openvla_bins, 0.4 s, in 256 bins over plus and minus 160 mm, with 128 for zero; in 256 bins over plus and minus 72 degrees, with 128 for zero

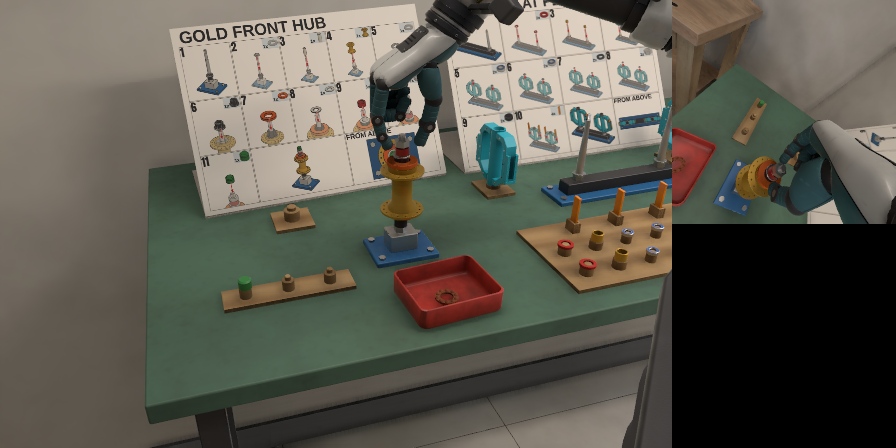R 87 -110 782, 5 86 50, -98 12 -12, 15, tips 15 25 124, 15 68 125, 7 44 74, -10 41 65, -22 39 60. Base. Camera 458, -4 -87 -50

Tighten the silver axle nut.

126 129 128 126 71 96 41 128 128 128 128 128 128 128 128 128 128 128 128 128 128 128 128 128 128
